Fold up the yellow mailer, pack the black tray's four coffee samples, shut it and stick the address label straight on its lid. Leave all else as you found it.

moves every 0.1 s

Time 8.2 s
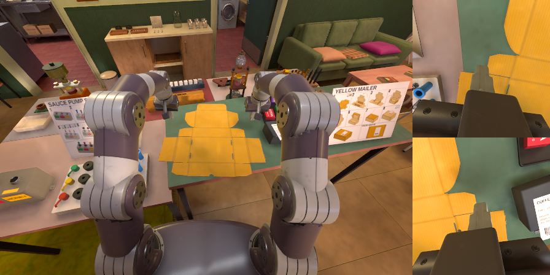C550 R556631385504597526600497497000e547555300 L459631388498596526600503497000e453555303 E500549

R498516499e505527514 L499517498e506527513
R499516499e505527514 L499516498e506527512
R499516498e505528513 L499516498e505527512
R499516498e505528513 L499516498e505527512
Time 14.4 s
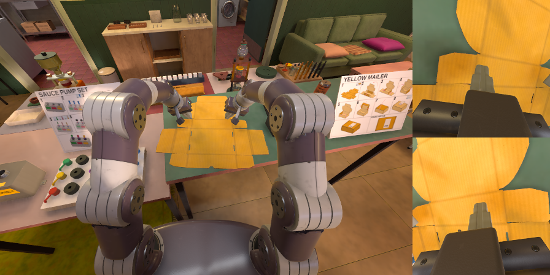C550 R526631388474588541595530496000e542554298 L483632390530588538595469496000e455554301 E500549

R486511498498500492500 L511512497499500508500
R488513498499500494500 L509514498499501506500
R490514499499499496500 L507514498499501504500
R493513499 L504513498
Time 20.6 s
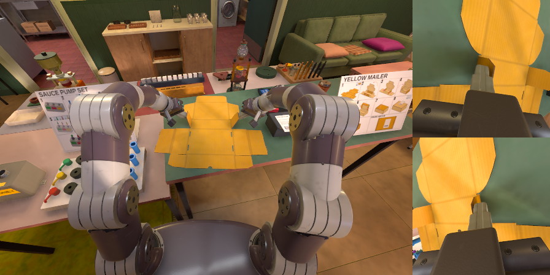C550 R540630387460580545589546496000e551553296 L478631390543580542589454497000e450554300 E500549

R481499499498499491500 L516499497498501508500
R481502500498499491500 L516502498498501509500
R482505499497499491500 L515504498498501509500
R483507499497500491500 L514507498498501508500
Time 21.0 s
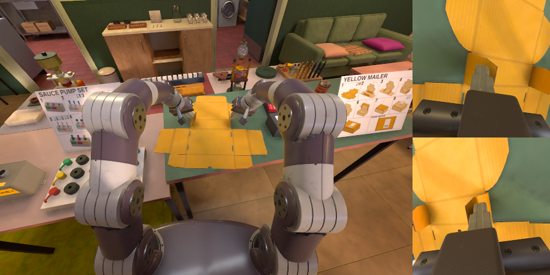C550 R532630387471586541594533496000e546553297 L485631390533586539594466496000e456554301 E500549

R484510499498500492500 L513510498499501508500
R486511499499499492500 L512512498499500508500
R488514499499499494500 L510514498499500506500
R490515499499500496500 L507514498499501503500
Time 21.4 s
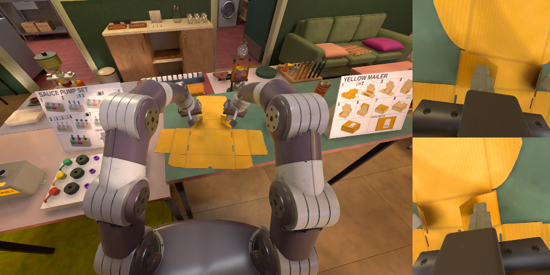C550 R527635388481590539597522496000e541555299 L491636390522590537597477496000e461556303 E500549

R493513498 L504514498
R495510498 L502511498500500500500
R497506498 L500506498
R499499499 L499500498
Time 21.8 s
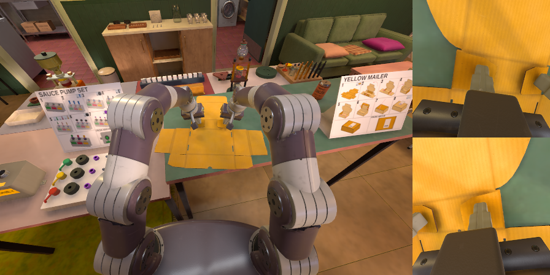C550 R525639387482591538598521496000e539556301 L493640390521591537598479496000e462558304 E500549

R500486499503501503500 L497487497504499497500
R502473498507502505500 L495473497507498494500
R509464497506501503500 L488464498505499496500
R516462498 L481462499
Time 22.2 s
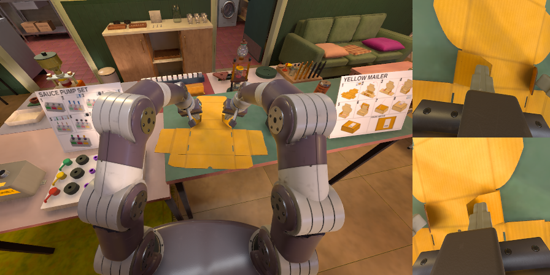C550 R527629387479587545597526496000e542552295 L491630389525587543596474496000e460553298 E500549

R518465499 L478465500
R517469499 L480470499
R510481498 L488482498
L495495498
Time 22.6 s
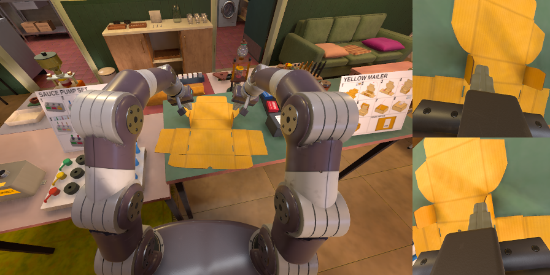C550 R534616387479587545597526496000e545549291 L483617390525587543596474496000e456549295 E500549

hold
hold
hold
hold
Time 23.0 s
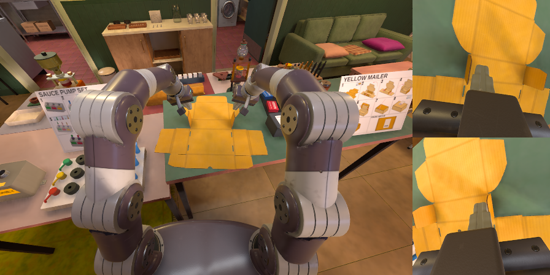C550 R534616387479587545597526496000e545549291 L483617390525587543596474496000e456549295 E500549

R496503477497496498500 L504507479496502505540
R493505454494492497500 L509513461492505511540
R492504445493491496500 L509514460491507512540
R492505446492491495500 L507516468491509511540
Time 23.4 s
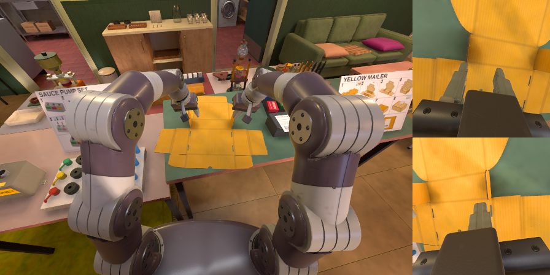C550 R533617372478590537598522504000e544544282 L486621378516593533599486492045e459547291 E500549

R492507448491491495500 L504517479492512509540
R491507448491490496500 L503516487493515508515
R485507450492489495500 L502516491494516507500
R479508453492488494500 L501517492494514506500
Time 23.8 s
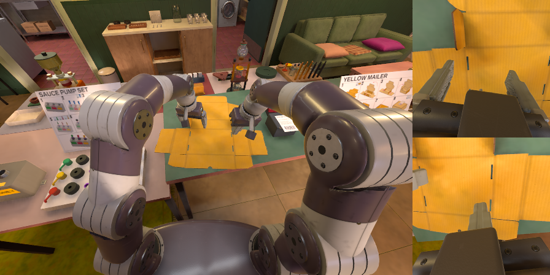C550 R529620350480595524597516516000e543541269 L488628371509597521596497472089e461549293 E500549

R470511457492486494500 L501521494496510504500
R463513461492485494500 L501527495497506502500
R460514463492484494500 L500526497
R459514464493484494500 L499522498
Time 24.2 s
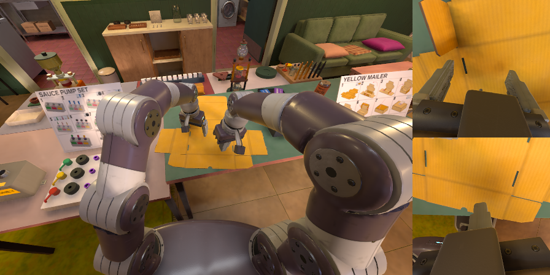C550 R514625333486599510593510536000e540540265 L489638370507599515592500462089e464553297 E500549

R459514463493484495500 L498518498500500500500
R461514464493485495500 L499513499
R469518472494488496500 L499508499
R478524482495491497500
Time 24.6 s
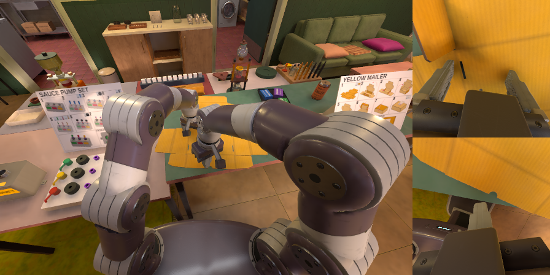C550 R499631319493600499584506554000e534542268 L489643370506599515592500462089e464554299 E500549

R488527491
R495526497
R498521499
R498514500
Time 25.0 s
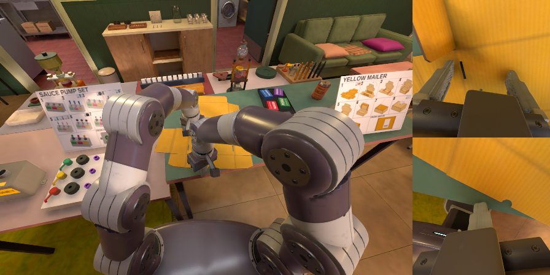C550 R497642317495600496582507558000e530544273 L489643370506599515592500462089e464554299 E500549

R499507499
hold
hold
R499502502 L499510499
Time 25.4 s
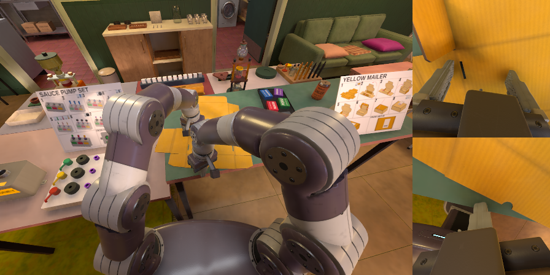C550 R497643318494600496582507557000e530544273 L489643370506599515592500462089e464554300 E500549

R499500506 L499513500
R499500510 L499514500
R499501510
R499501507
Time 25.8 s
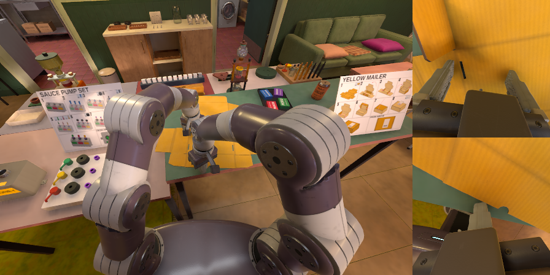C550 R497643321494600495582507557000e529545276 L489643371506599515592500462089e464555301 E500549

L499514498
hold
hold
R498499502 L499515498
R498498503 L499515500
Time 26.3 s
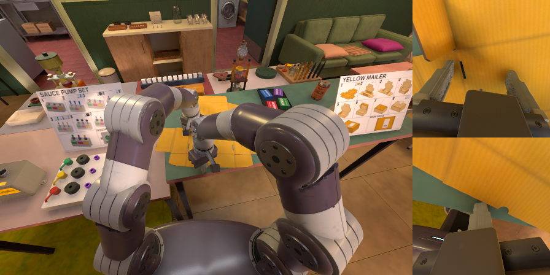C549 R497642322494600495582507557000e529545276 L489643372506599515592500462089e464555301 E500549

R498496503
R498494503
R498491504
R498489505
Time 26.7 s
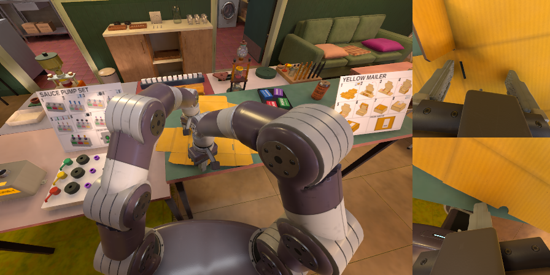C550 R497639322495600495582507557000e529545276 L489643372506599515592500462089e464555301 E500549

R498488507
R498487509
R498487511
R497489511503500501500
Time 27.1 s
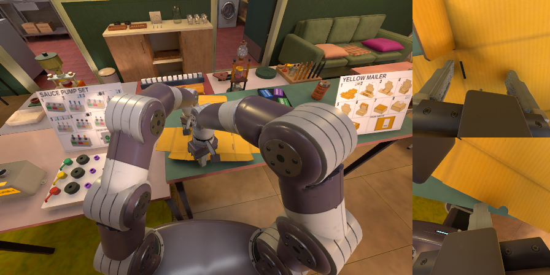C550 R497634325495600495582508557000e530544276 L489643373506598516592500462089e464555301 E500549

R497496503506500500500
R499504494509500500500
R508513488512500500500
R520518486513500499500
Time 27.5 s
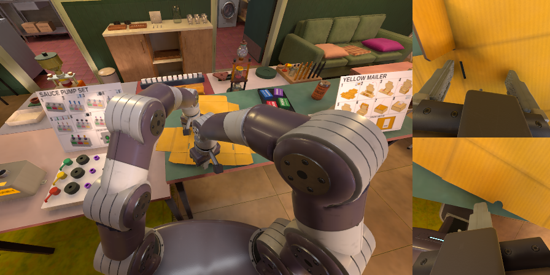C550 R500637322495599509582499558000e533543269 L490643372506599516592500462089e465555301 E500549

R528517490512500499500
R529513496511500499500
R523508501508500499500
R515503504504500499500
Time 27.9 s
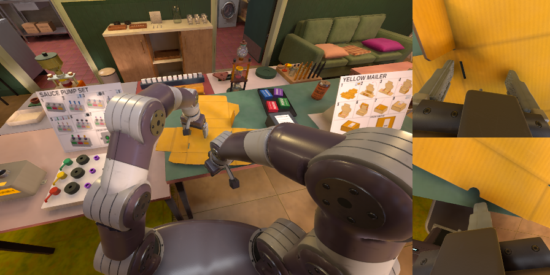C550 R512642321495597523581491557000e539542261 L489643372506599516592500462089e464555301 E500549

R507497505
R503492505
R502487508
R503483512500501501500
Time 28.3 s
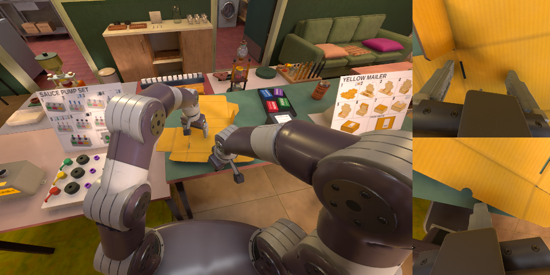C550 R515637324495597523581491557000e541541260 L490643373506598516593500463089e464555301 E500549

R503483516498508505500
R502485519496516509500
R501488523494519511500
R501491527494520512500
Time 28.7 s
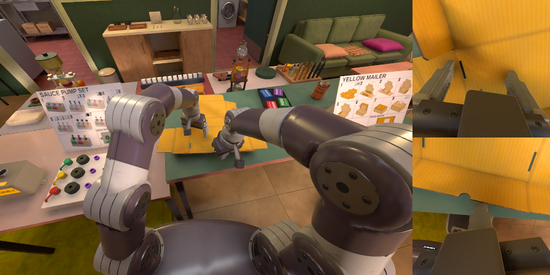C549 R516630332486598517593507537000e541540263 L490643373506598517593500464089e464555301 E500549

R500498529495520512500
R499504527495520512500
R498507525497520512500
R497508522499518511500
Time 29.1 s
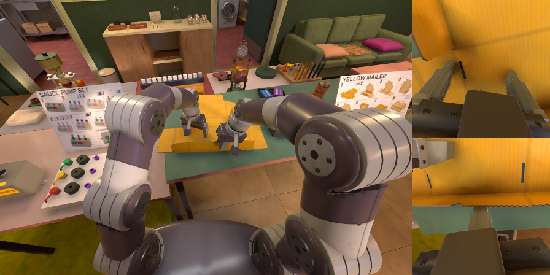C550 R516632343473595517596526508000e541542271 L490643372506598517593500464089e464555301 E500549

R498509517501511507500
R498507510
R500501491501501500500
R504496473501501499500
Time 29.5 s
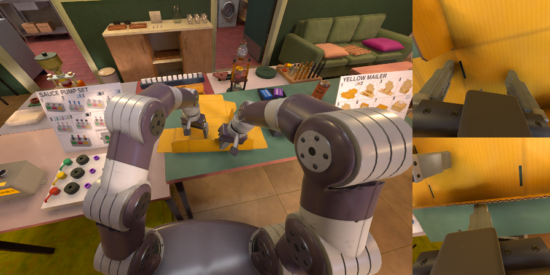C550 R517633342470593520595530501000e541543272 L490643372506598516593500464089e464555300 E500549

R509496467500501495500
R512498469500502491500
R515500470500502489500
R516500471500502489500
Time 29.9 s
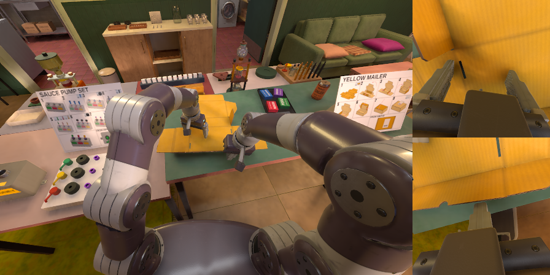C550 R524632329482596521598518499000e543540258 L490643372506598516593500463089e464555301 E500549

R509500482500501493500
R501501493
hold
R497501499499500499500
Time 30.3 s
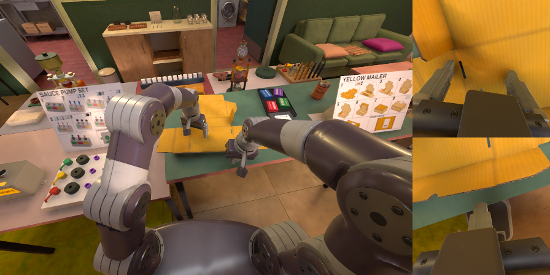C550 R526632326486597522599514498000e544540254 L490643372506598516593500463089e464555301 E500549

hold
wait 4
R497501500
hold
hold
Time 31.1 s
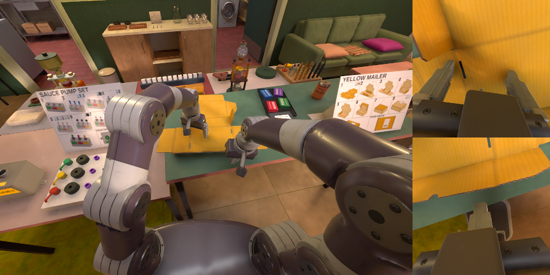C550 R526632326487597521599514498000e544540254 L490643372506598516593500463089e464555301 E500549

hold
R511505503501499498540 L499516498
R524509507502499497540e499497519 L499516499e508516516
R529510508502499497540e499497522 L499516500e508516515
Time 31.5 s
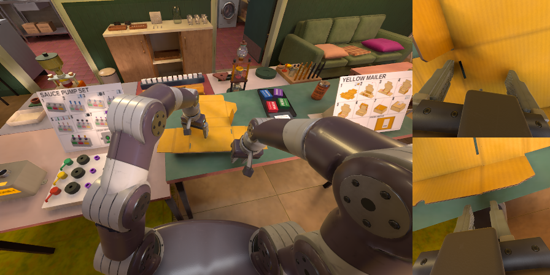C549 R533635328489597523599512500040e544540256 L490643373506599515593500463089e465556302 E500549

R529511509502499496540e500500517 Le508513515
R530511509502499496540
R530510509502499496525
R529510509502499496500
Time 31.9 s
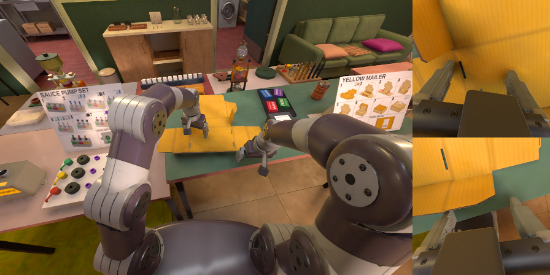C549 R547639332492596526600507502094e545540260 L490643373506599515593500462089e465556302 E500549

R529510510502499496500
R526505514
R520498519501500497500
R509492527
